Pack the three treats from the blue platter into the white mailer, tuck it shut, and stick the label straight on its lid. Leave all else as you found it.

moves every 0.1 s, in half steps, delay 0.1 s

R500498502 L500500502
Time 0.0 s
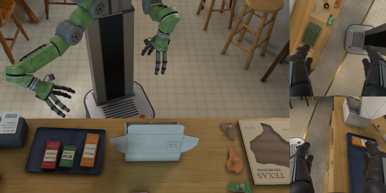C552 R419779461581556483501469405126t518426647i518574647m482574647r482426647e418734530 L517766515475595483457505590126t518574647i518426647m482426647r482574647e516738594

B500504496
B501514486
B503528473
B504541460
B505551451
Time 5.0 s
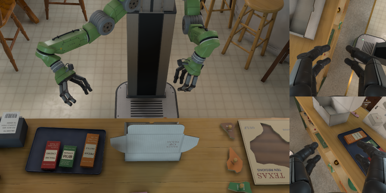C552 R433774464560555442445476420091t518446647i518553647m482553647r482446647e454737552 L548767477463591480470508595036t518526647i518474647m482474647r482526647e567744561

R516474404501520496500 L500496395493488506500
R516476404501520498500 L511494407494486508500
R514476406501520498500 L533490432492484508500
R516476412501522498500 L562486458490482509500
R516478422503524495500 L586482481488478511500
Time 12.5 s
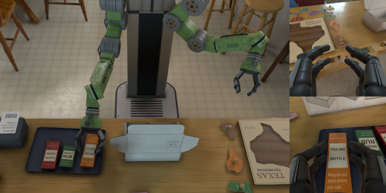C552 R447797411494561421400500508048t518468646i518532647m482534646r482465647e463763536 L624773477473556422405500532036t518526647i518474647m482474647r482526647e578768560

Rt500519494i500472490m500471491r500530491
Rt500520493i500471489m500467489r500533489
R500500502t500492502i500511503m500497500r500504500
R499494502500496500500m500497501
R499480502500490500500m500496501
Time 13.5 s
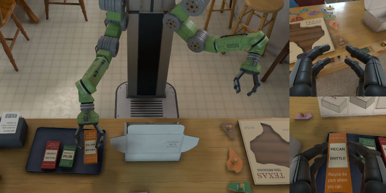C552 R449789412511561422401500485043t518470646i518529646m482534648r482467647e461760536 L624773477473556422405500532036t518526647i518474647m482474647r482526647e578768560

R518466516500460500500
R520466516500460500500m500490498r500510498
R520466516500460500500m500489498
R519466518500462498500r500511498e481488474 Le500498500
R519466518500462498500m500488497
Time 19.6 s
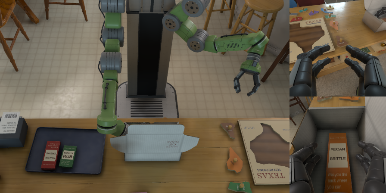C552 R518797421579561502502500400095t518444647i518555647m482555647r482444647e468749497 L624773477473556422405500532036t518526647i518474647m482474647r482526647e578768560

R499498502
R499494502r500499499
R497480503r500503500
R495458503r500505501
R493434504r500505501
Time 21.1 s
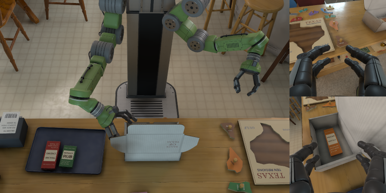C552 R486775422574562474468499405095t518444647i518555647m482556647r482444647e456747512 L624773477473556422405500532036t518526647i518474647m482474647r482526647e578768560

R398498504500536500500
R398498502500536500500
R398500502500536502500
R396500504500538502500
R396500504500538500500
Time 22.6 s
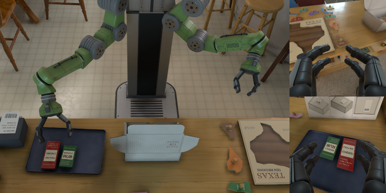C552 R412781415517562424402501478095t518444647i518555647m482556647r482444647e443754527 L624773477474556422405500532036t518526647i518474647m482474647r482526647e578768560

R468520479499530502500
R480514486499522502500
R490506492498512500500
R498502499500504500500
hold
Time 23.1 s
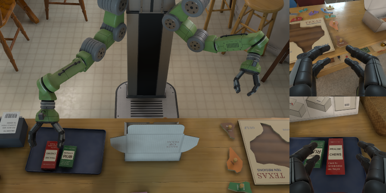C552 R404786410499562422400500501095t518444647i518555647m482556647r482444647e444756525 L624773477474556422405500532036t518526647i518474647m482474647r482526647e578768560

hold
hold
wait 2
R504500499
hold
R502498501
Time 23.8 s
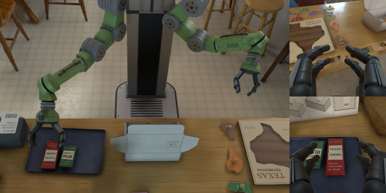C552 R404786410499562422400500502095t518444647i518555647m482556647r482444647e445756525 L624773477474556422405500532036t518526647i518474647m482474647r482526647e578768560

hold
hold
R499508496t500502500i500497500m500498500r500502500
R500516490t500504500i500495500m500496500r500505500
R502524483t500504500i500495500m500495500
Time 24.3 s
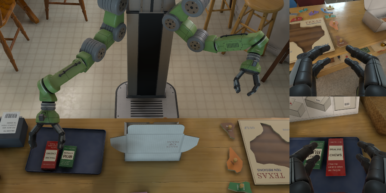C552 R404787409499562422400500502093t518445647i518554647m482555647r482445647e444756524 L624773477473556422405500532036t518526647i518474647m482474647r482526647e578768560

R502528481t500503500i500495500m500495500r500505500
R498528484t500502500i500496500m500495500r500505500
R495526489t500502500m500496500
R494518493t500503500i500498500r500503500
R493514498t500503500
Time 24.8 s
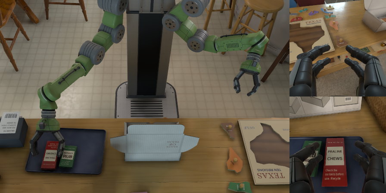C552 R404795405499563422400500502082t518450646i518548646m482548647r482452647e443757521 L624773477473556422405500532036t518526647i518474647m482474647r482526647e578768560

R490510500t500505500i500490500m500491500r500509500
R490508502t500501500i500499500m500499500r500501500
R492506502t500503500i500493500m500494500r500507500
R496506501t500499500i500504500m500504500r500497500
Rr500497500
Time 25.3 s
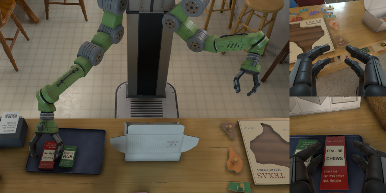C552 R402797404499562422400500502073t518454646i518543647m482543647r482456647e442758520 L624773477473556422405500532036t518526647i518474647m482474647r482526647e578768560

R499502502t500499500m500505500r500495500
Rm500504500
R500502502r500496500
Rt500503500i500497500m500498500r500502500
Rt500509500i500491500m500491500r500509500
Rt500512500i500488500m500488500r500512500
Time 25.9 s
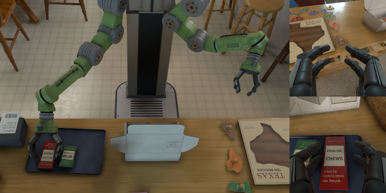C552 R401797404499562422400500502077t518454646i518546647m482547647r482453647e442758520 L624773477473556422405500532036t518526647i518474647m482474647r482526647e578768560

Rt500512500i500488500m500488500r500512500
Rt500505500i500495500m500490500r500498500
Rt500504500i500496500m500495500
Rt500501500m500499500r500502500
Rt500508498i500488498m500490498r500514498
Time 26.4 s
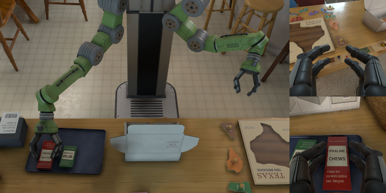C552 R401797404498562422400500502051t518467647i518534647m482535647r482460647e442758520 L624773477473556422405500532036t518526647i518474647m482474647r482526647e578768560

Rt500517495i500476493m500476493r500529494
Rt500524493i500467488m500465488r500537489
Rt500494502i500508502m500498501r500505501
R500498502r500505501
R500492502500498500500r500506501
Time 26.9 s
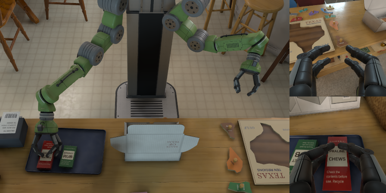C552 R401797404499562422400500502007t518485642i518508640m482533646r482464646e442758520 L624773477473556422405500532036t518526647i518474647m482474647r482526647e578768560

R502480501500490500500m500496500r500507500
R505466503500482500500m500495499r500508499
R515454511500474500500m500493499r500508499
R530452522500468500500r500508498
R549456532500464500500m500492498r500509498
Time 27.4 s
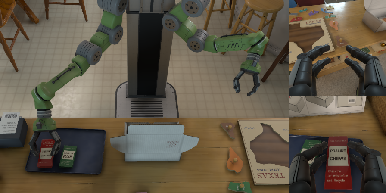C552 R402793405506563422400500493046t518469647i518531647m482536648r482465648e440755519 L624773477474556422405500532036t518526647i518474647m482474647r482526647e578768560

R562458536500462500500m500491498r500509498
R567458538500462500500m500490498r500509498
R569458537500462498500m500489498r500510498
R570462537500460498500m500489498
R574464534500460498500m500488498r500511498
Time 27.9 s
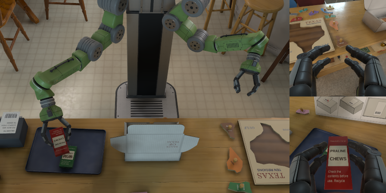C552 R419781414532562429409499459046t518469647i518531647m482536647r482466647e441752523 L624773477474556422405500532036t518526647i518474647m482474647r482526647e578768560

R582474526502462500500m500487498
R591482517502464500500r500512498
R597490510501464498500m500486497
R599492503500466498500m500485497r500513498
R603496502500466498500r500513497
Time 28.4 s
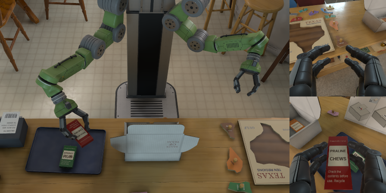C552 R441775420553563443427499432046t518469647i518531647m482535647r482466647e445750522 L624773477474556422405500532036t518526647i518474647m482474647r482526647e578768560

R605496501500466500500m500484497r500514497
R603496502500466500500
R605496501502464500500m500483497r500515497
R605496501502466500500
R605494500500466498500m500482497r500516497
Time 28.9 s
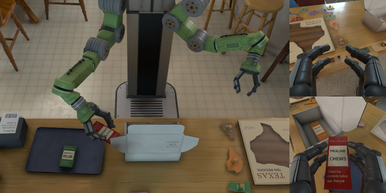C552 R469775421568563462451500413046t518469647i518531647m482535647r482466647e451747517 L624773477474556422405500532036t518526647i518474647m482474647r482526647e578768560

R603496500500466498500m500482496
R603496500500466500500m500481496r500517496e531494458 Le500498500
R601496502500468500500e533500457 Le500496500
R599496501500468500500m500480496r500518496
R595494500500470498500
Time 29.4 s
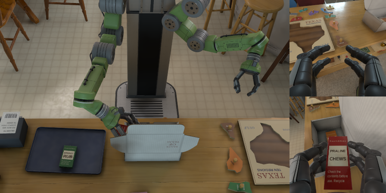C552 R497774421576563484480500402046t518469647i518531647m482534647r482466647e460745507 L624773477473556422405500532036t518526647i518474647m482474647r482526647e578767560

R589496501500472498500m500479495r500519496
R566498503500480500500
R542496502498488500500m500478495r500520495
R517496502498494500500
Rm500477495r500521495
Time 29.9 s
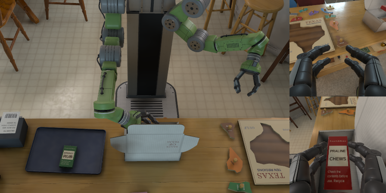C552 R517774421578562501501500400046t518469647i518531647m482534647r482466647e468740498 L624773477473556422405500532036t518526647i518474647m482474647r482526647e578767560

R497498503m500477494
Rm500476494r500522495
hold
Rr500523494
Rm500475494
R497498503m500475493r500524494
Rm500474493
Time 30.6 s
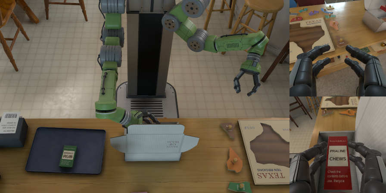C552 R517774421578562502502500400046t518469647i518531647m482534647r482466647e468740497 L624773477473556422405500532036t518526647i518474647m482474647r482526647e578767560

Rr500525494
Rr500525493
Rm500473493r500526493
R499506502m500473492
R499518502r500527493
R500540502m500472492
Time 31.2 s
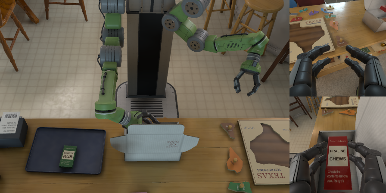C552 R517775421578562502502500400046t518469647i518531647m482534647r482466647e468740497 L624773477473556422405500532036t518526647i518474647m482474647r482526647e578767560

R500564502r500527492
R501576504m500471492r500528492
R500568502
R500548502r500529492
R499528502m500470491r500529491
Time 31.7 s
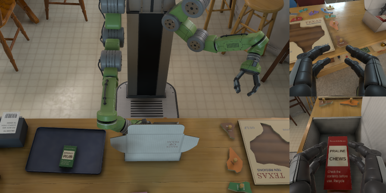C552 R518791421578562502503500400046t518469647i518531647m482534647r482466647e468747497 L624773477473556422405500532036t518526647i518474647m482474647r482526647e578767560

R499512502r500530491
hold
Rm500469491
Rr500531491
Rm500469490r500531490
Rt500494500i500506500m500474492r500526492
Rt500488500i500512500m500481494r500520494
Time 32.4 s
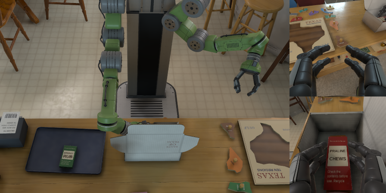C552 R518794421578562502502500400046t518469647i518531647m482534647r482466647e468748497 L624773477473556422405500532036t518526647i518474647m482474647r482526647e578767560

Rt500484500i500517500m500488497r500512497
Rt500482500i500519500m500496499r500504499
Rm500500501r500500501
Rm500504501r500497501
Rm500507501r500494501
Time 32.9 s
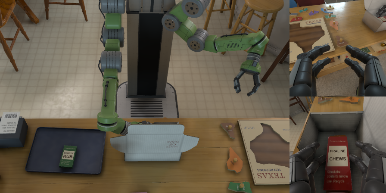C552 R518794421578563502502500400088t518448647i518552647m482535646r482464646e468748497 L624773477473556422405500532036t518526647i518474647m482474647r482526647e578767560

Rm500510501r500491501
Rm500514500r500486500
Rm500513499r500487499
Rr500490499
Rm500505499
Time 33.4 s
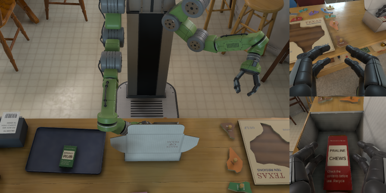C552 R517794421578563502502500400093t518446647i518554647m482549647r482451647e468748497 L624773477473556422405500532036t518526647i518474647m482474647r482526647e578767560

hold
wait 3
R499496502
R499492502
R497478503
R495458503
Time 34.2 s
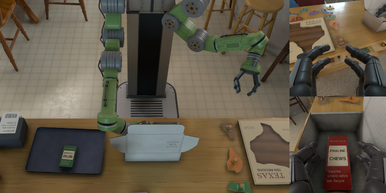C552 R517793421578562502502500400093t518446647i518554647m482554646r482446647e468748497 L624773477473556422405500532036t518526647i518474647m482474647r482526647e578767560

R489438505
R481424507500502500500
R465430506500510500500
R442452506500518500500
R419474505501526498500
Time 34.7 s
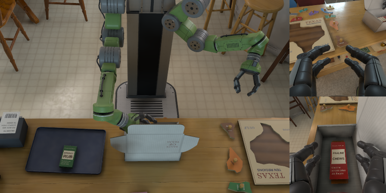C552 R513778422578563499499499400093t518446647i518554647m482554646r482446647e466743500 L624773477473556422405500532036t518526647i518474647m482474647r482526647e578767560

R406488504501532498500
R401498505500536500500
R399500506500536500500
R398500504500536500500
R400500503500536500500
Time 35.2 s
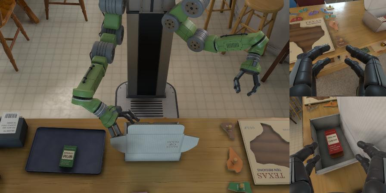C552 R489775422574562476470500405093t518446647i518554647m482554646r482446647e457747512 L624773477473556422405500532036t518526647i518474647m482474647r482526647e578767560

R400500503500538500500
R398498504500538500500
R396498504500538500500
R398498504500538502500
R406502502500538502500
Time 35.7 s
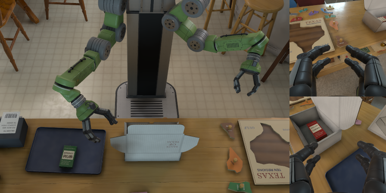C552 R462775422562562452439500421093t518446647i518554647m482554646r482446647e451751522 L624773477473556422405500532036t518526647i518474647m482474647r482526647e578767560

R416504500500538500500
R431508494500538500500
R448510488500538500500
R463514484500538502500
R471516482499538502500
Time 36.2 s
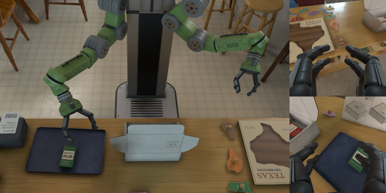C552 R440777420543562435416501446093t518446647i518554647m482554646r482446647e449754527 L624773477473556422405500532036t518526647i518474647m482474647r482526647e578767560

R475516481499538502500
R474516479500538500500
R472518478500538500500
R472518478498538500500
R474518479499538502500
